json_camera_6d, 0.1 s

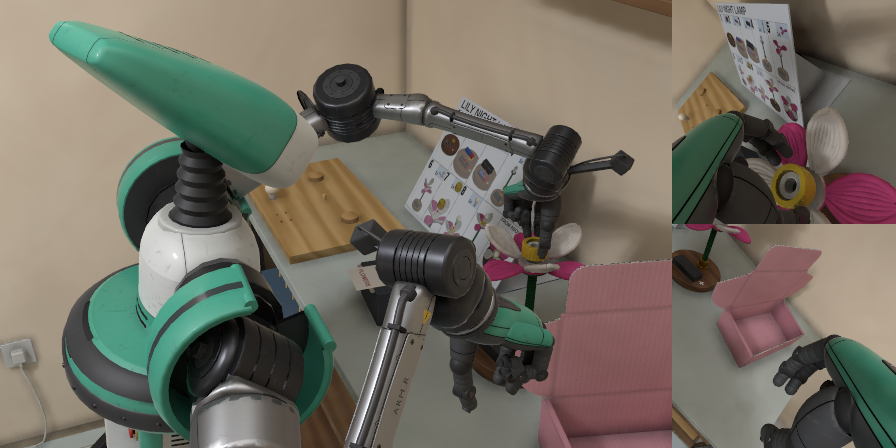R 155 166 762, 3 88 47, 81 -30 50, 37, tips 15 21 124, 24 73 126, 6 73 126, -10 40 66, -21 39 60. L 327 26 1219, 5 88 47, 0 47 -88, 49, tips 15 -15 124, 24 -78 125, 6 -79 125, -10 -40 66, -21 -39 60. Base. Camera 1649, -4 -88 -47
{"right": {"position": [0.155, 0.166, 0.762], "rotation": [-0.585, -0.363, 0.726, 0.811, -0.299, 0.504], "gripper": 0.037, "thumb": [0.015, 0.021, 0.124], "index": [0.024, 0.073, 0.126], "middle": [0.006, 0.073, 0.126], "ring": [-0.010, 0.040, 0.066], "little": [-0.021, 0.039, 0.060]}, "left": {"position": [0.327, 0.026, 1.219], "rotation": [0.999, -0.045, -0.022, 0.001, 0.469, -0.883], "gripper": 0.049, "thumb": [0.015, -0.015, 0.124], "index": [0.024, -0.078, 0.125], "middle": [0.006, -0.079, 0.125], "ring": [-0.010, -0.040, 0.066], "little": [-0.021, -0.039, 0.060]}, "base": [0.000, 0.000, 0.000]}

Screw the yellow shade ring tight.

{"right": {"position": [0.155, 0.166, 0.762], "rotation": [-0.585, -0.364, 0.725, 0.810, -0.299, 0.504], "gripper": 0.037, "thumb": [0.015, 0.020, 0.125], "index": [0.024, 0.072, 0.126], "middle": [0.006, 0.072, 0.126], "ring": [-0.010, 0.040, 0.066], "little": [-0.021, 0.039, 0.060]}, "left": {"position": [0.326, 0.027, 1.218], "rotation": [0.941, -0.191, 0.278, 0.335, 0.427, -0.840], "gripper": 0.049, "thumb": [0.015, -0.014, 0.124], "index": [0.024, -0.078, 0.125], "middle": [0.006, -0.078, 0.125], "ring": [-0.010, -0.040, 0.066], "little": [-0.021, -0.039, 0.060]}, "base": [0.000, 0.000, 0.000]}
